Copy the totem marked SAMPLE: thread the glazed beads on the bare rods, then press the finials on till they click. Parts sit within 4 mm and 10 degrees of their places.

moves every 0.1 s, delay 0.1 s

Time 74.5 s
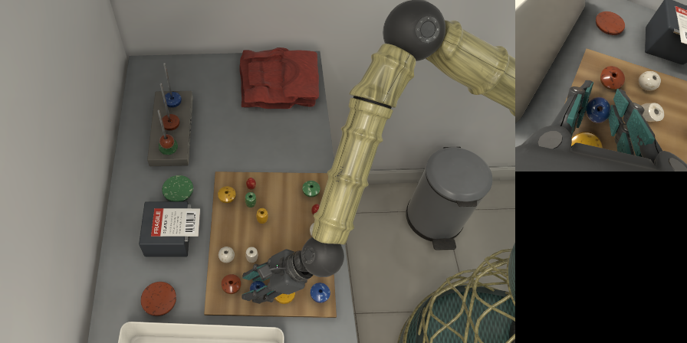C558 R499801361438579501502500600038e577683446

hold
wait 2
R500494499
R499487500
R497474505
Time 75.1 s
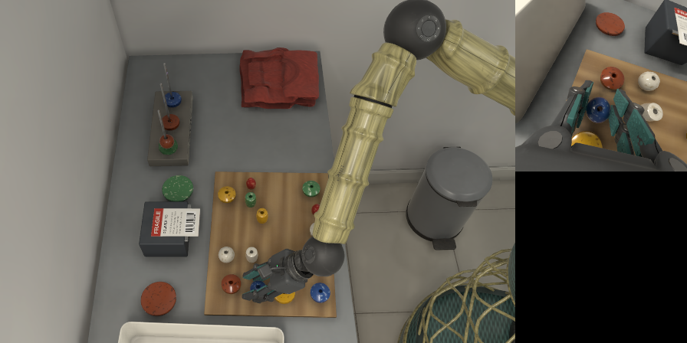C558 R499799361438579501502500600038e578682446

R494463511e514481514
R490460521500501500500e516482521
R484464531500502500500e516485525
R480470537500502500500e515489527
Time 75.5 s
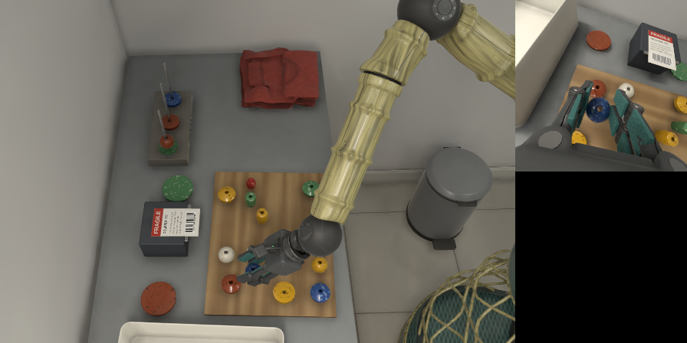C558 R495782370438579502503500600038e585673454

R479475541500503500500e513493527
R478480543500503500500e512497526
R477481544500503500500e511499525
R477483544500503500500e510501524
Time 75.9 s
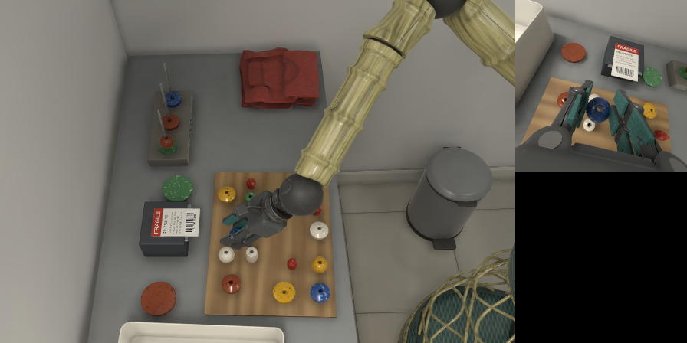C558 R485773389439579504507501600038e590672466

R476484545500503500500e509502523
R477486545501503500500e508504521
R477486545501504501500e507505520
R477487545500504501500
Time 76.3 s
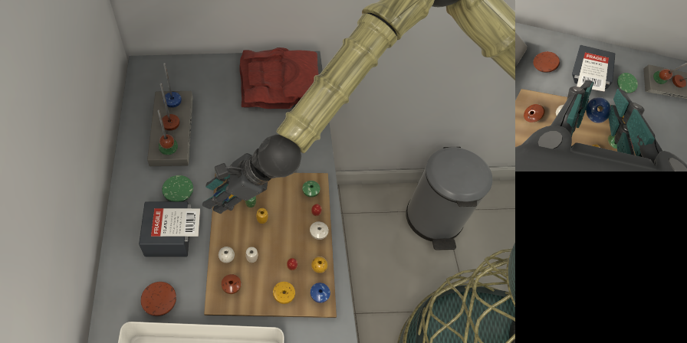C558 R476767406439579507511500599038e593673474

R476487546500503500500
R476487546500503500500e504508516
R476487545500504501500e503509516
R477488545500504501500e502509514
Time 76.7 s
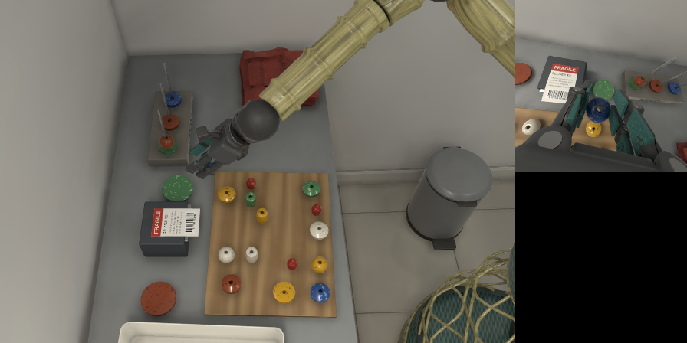C558 R466761427439579510517501599038e596676481

R477488545501504501500e501510512
R477488545501503500500
R476488545500503500500
R477488545500503501500
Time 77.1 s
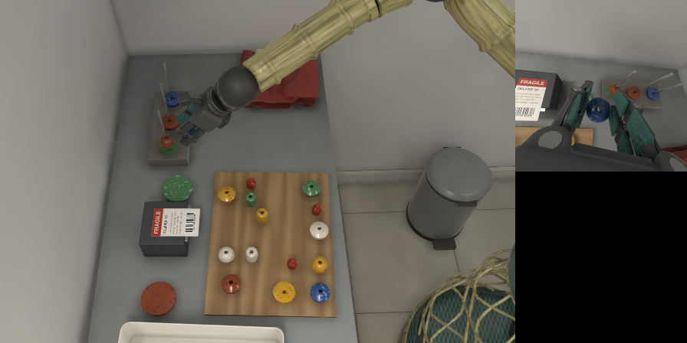C558 R454756450440579513522501598038e596682488

R477489545500503501500e496515507
R478489543500503501500e495516506
R479490541e493514503
R481490536501502501500e493512500
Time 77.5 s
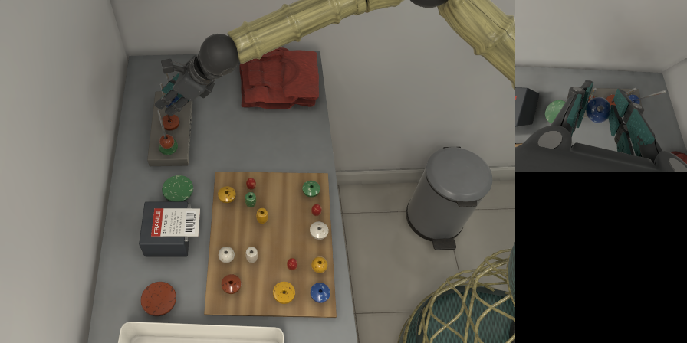C558 R446752467441579515526501597038e594687490

R484491531e493512500
R486493525
R489493521500501500500
R492496516
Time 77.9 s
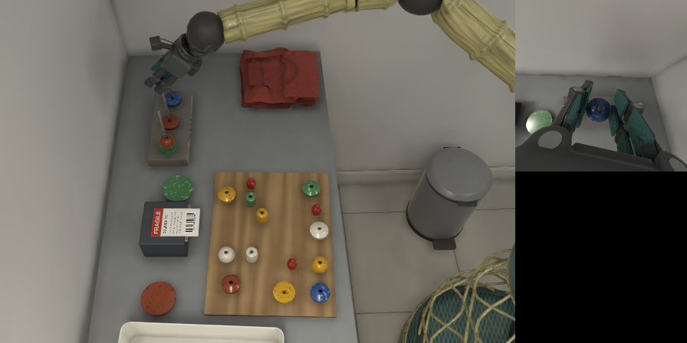C558 R439749481441579516527501596038e591693490

R494496511
R496497505
R498498502
hold
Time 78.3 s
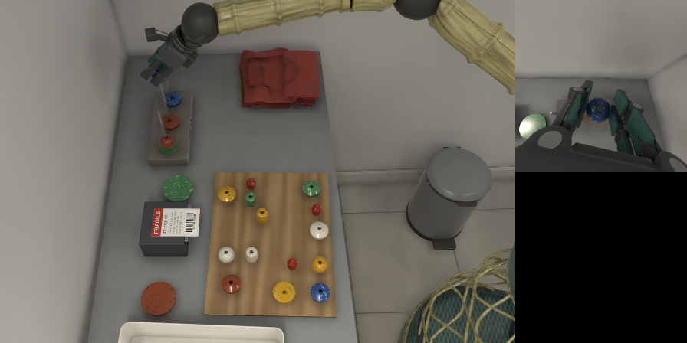C558 R437747485441579516528501596038e590695489

hold
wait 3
R501499498
hold
hold
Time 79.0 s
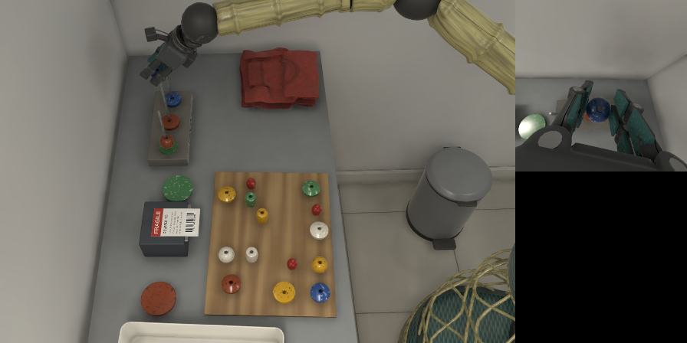C558 R437747485441579517528501596038e590695489

hold
R500506499
R500512499
R500514499
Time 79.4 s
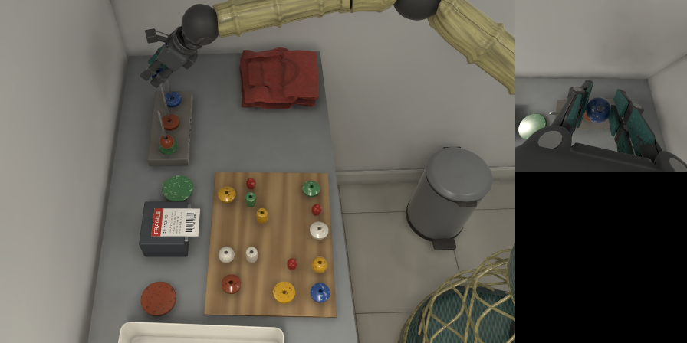C558 R437750485441579517528501596038e589695489

R500512500
R501517500e499507503
R501525499e498511504
R500534499e497514504
